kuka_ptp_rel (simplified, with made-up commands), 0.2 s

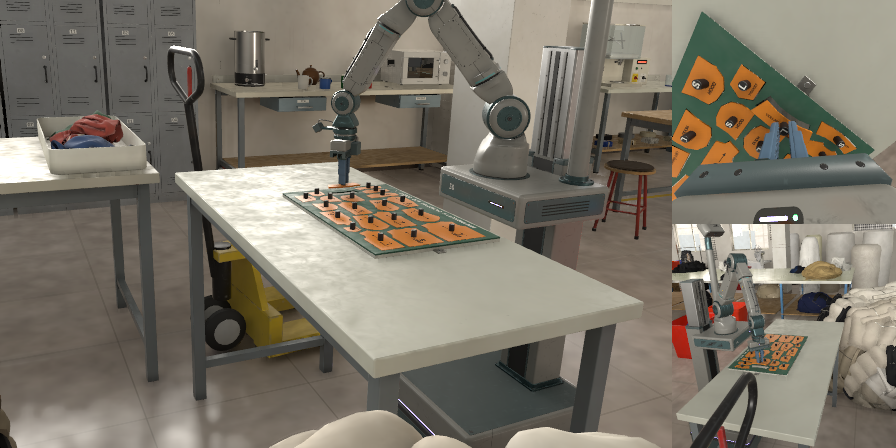R joints 30 33 -8 118 8 30 3, 411 -263 873, -1 0 -100, -73 -68 1, 13. Torso joints 536. Base. Camera 1275 1431 1329, -43 -85 -30, -90 44 4

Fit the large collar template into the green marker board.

PTP_REL {A1 0.44, A2 1.27, A3 0.26, A4 -0.28, A5 0.33, A6 -0.90, A7 -0.20}
GRIP(0.0)
